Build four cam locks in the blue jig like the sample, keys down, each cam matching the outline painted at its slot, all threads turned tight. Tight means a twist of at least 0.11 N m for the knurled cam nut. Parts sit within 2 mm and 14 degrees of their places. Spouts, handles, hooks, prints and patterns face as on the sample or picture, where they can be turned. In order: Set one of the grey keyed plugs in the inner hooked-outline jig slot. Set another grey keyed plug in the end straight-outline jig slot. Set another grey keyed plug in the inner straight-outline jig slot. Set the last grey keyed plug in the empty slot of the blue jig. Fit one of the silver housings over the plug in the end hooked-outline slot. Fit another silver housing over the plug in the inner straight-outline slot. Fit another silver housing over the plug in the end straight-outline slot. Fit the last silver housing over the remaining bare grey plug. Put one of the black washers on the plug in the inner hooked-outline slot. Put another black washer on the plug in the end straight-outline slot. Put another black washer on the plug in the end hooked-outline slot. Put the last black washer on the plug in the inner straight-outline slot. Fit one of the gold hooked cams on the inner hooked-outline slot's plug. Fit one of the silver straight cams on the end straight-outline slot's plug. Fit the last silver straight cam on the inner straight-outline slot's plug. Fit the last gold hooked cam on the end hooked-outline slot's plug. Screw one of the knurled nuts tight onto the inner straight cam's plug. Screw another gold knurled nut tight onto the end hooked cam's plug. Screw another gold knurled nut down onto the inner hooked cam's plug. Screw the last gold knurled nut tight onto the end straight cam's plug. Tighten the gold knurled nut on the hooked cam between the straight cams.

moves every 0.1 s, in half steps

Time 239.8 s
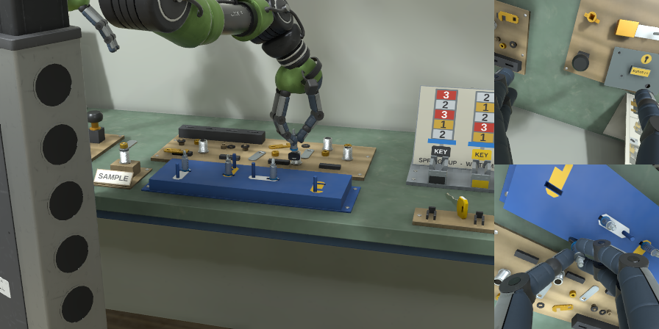C521 R526612591495600499406495467001t500489645i512508646m488507646e467533514 L412582654515599499402515510126t500575645i512426647m488426647e383530576

R566516409
R549530434
R528528461498500499500
hold
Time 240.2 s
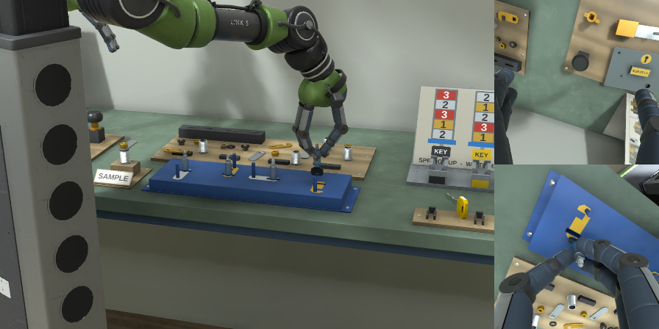C521 R536615577495600499406495467001t500489645i512508646m488507646e460533518 L412582654515599499402515510126t500575645i512426647m488426647e383530576

hold
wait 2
R498500499
hold
hold
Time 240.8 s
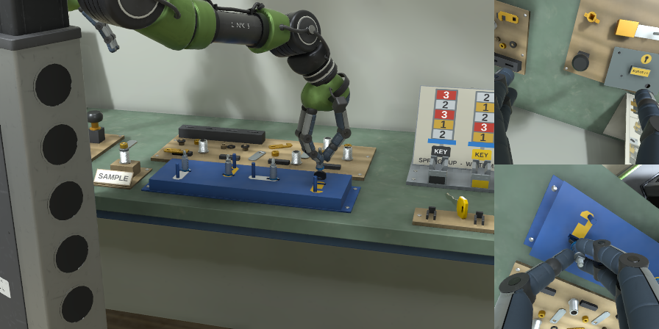C521 R537616576495600498406495467001t500489645i512508646m488507646e460533519 L412582654514599499402515510126t500575645i512426647m488426647e383530576

hold
R499502502
hold
hold
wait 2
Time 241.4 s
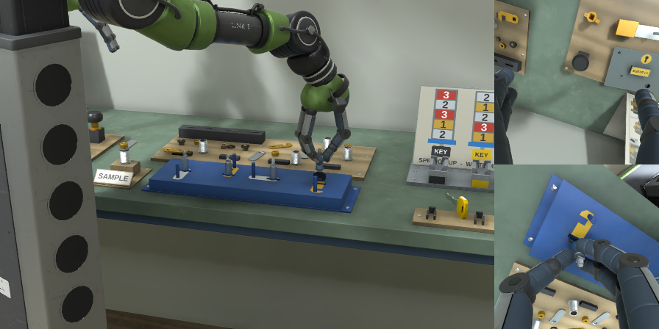C521 R537616576495600498406495467001t500489645i512508646m488507646e460533519 L412582654514599499402515510126t500575645i512426647m488426647e383530576

R500504500499510502500
R502508501499520504500
R501510503499520504500
R502512504
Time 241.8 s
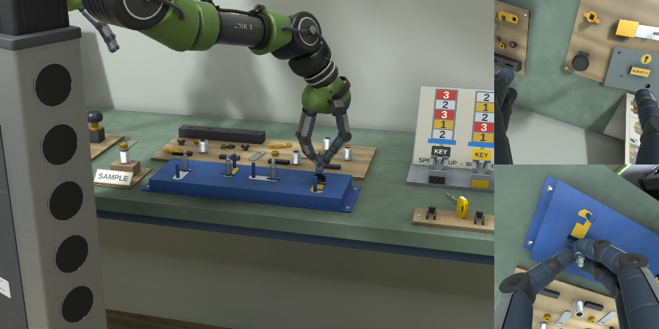C521 R537617576494600498404493474001t500489645i512508646m488507646e461533520 L412582654514599499402515510126t500575645i512426647m488426647e383530576

R502516501
R500520500
R498522499
R498524499
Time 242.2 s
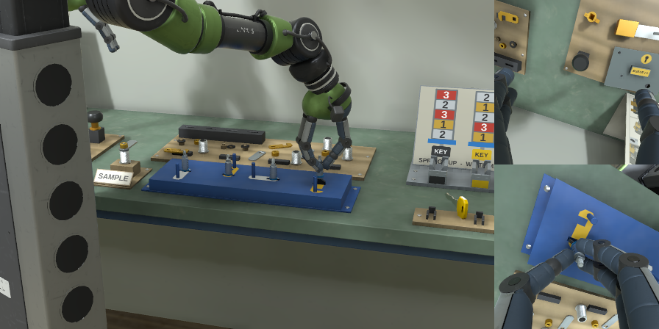C521 R537620576493600498403493476001t500489645i512508646m488507646e462534521 L412582654514599499402515510126t500575645i512426647m488426647e383530576

R498522499
R500520500
R500514500
hold
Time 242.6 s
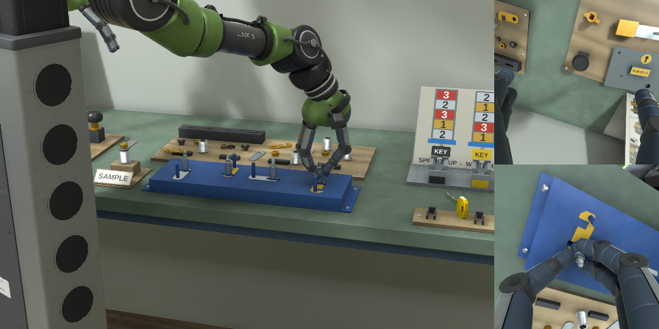C521 R537623577493600498403493476001t500489645i512508646m488507646e463534521 L412582654514599499402515510126t500575645i512426647m488426647e383530576

hold
hold
hold
Rt500502499i500498499m500498499
Rt500500501i500499500m500499500
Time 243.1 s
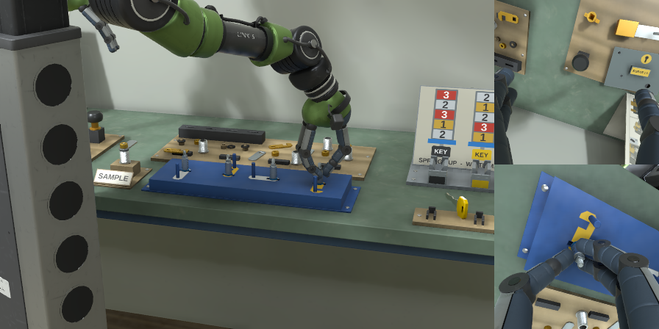C521 R537624577493600498403493476001t500489645i512508646m488507646e463534521 L412582654514599499402515510126t500575645i512426647m488426647e383530576

Rt500498500i500502500m500502500
Rt500497500i500503500m500503500
Rt500496500i500504500m500505500
Rt500495500i500507500m500508500
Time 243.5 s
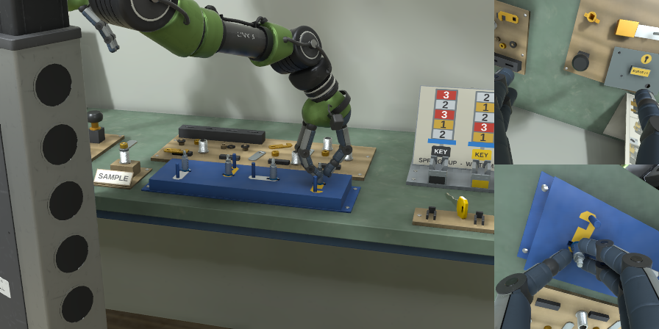C521 R537624577493600498403493476008t500486645i512511647m488511647e463534521 L412582654514599498402515510126t500575645i512426647m488426647e383530576

Rt500497500
Rm500504500
hold
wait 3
R498480499t500493501i500506500m500507500
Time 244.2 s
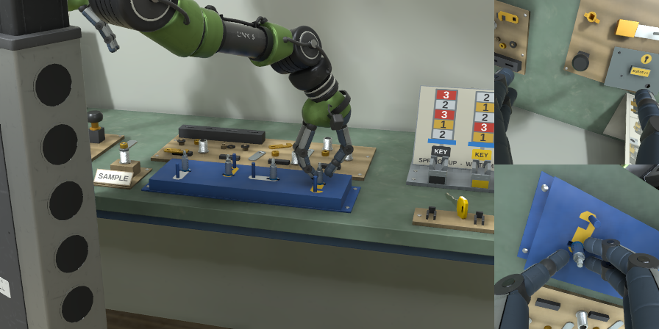C521 R537624577493600498403493476015t500483645i512516647m488516647e463534521 L412582654514599499402515510126t500575645i512426647m488426647e383530576

R499462502
R494444520500498500500
R489440545
R481458579500494500500
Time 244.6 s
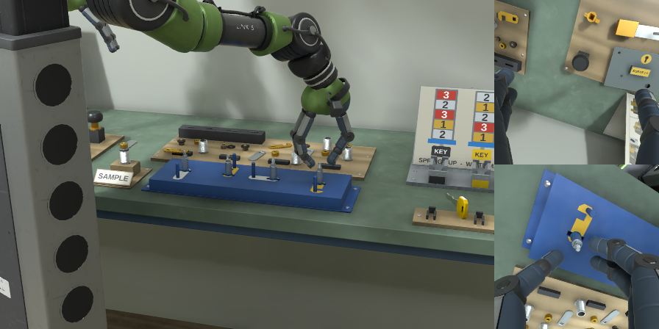C521 R537617579493600498403493476028t500477646i512522647m488522647e463534520 L412582654514599499402515510126t500575645i512426647m488426647e383530576

R477482607500494500500
R473502624500492500500
R470512631500492500500
R469516633501492498500
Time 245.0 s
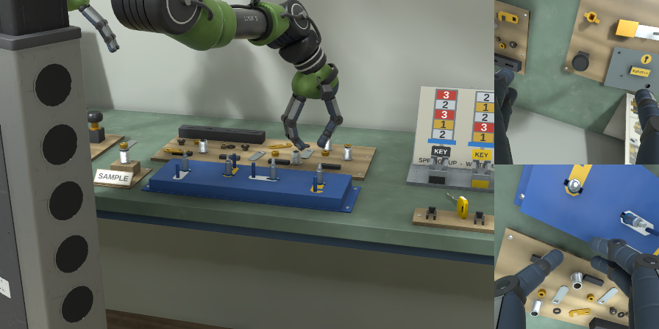C521 R533615596494600498404493472028t500477646i512522647m488523647e473536523 L412582654514599499402515510126t500575645i512426647m488426647e382530576

R469520629501492498500
R474530603
R481536572502494501500
R489532538
